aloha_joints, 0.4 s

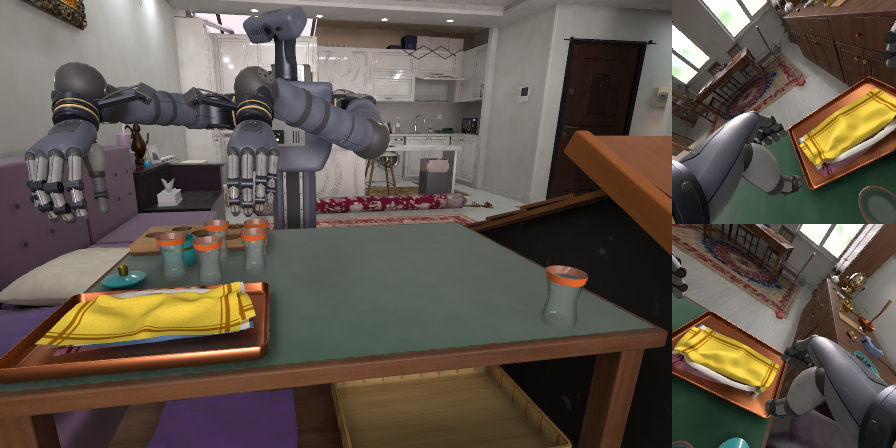R joints 92 35 -89 64 80 -50 25, 748 -212 167, 8 13 -99, 98 16 10, 65, tips 15 7 125, 21 87 126, 4 87 126, -13 88 122, -28 89 109. L joints 76 4 -60 65 28 -84 58, 715 4 166, 11 -3 -99, -98 -16 -10, 65, tips 15 -7 124, 21 -87 125, 4 -87 125, -13 -88 122, -27 -88 110. Torso joints 579. Base. Camera 1286 146 286, -97 1 -26, 1 100 0
[1.330, 0.072, -1.043, 1.129, 0.490, -1.470, 1.011, 0.68, 0.015, -0.007, 0.124, 0.021, -0.087, 0.125, 0.004, -0.087, 0.125, -0.013, -0.088, 0.122, -0.027, -0.088, 0.110, 1.600, 0.615, -1.548, 1.113, 1.398, -0.880, 0.434, 0.68, 0.015, 0.007, 0.125, 0.021, 0.087, 0.126, 0.004, 0.087, 0.126, -0.013, 0.088, 0.122, -0.028, 0.089, 0.109, 0.579, 0.000, 0.000, 0.000]

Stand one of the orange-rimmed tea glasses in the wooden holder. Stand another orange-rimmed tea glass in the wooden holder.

[1.331, 0.070, -1.043, 1.127, 0.490, -1.470, 1.011, 0.86, 0.015, 0.005, 0.125, 0.023, -0.099, 0.126, 0.005, -0.097, 0.126, -0.012, -0.060, 0.109, -0.025, -0.069, 0.108, 1.600, 0.615, -1.548, 1.113, 1.398, -0.879, 0.433, 0.68, 0.015, 0.006, 0.125, 0.021, 0.087, 0.126, 0.004, 0.086, 0.126, -0.013, 0.088, 0.122, -0.028, 0.090, 0.109, 0.579, 0.000, 0.000, 0.000]
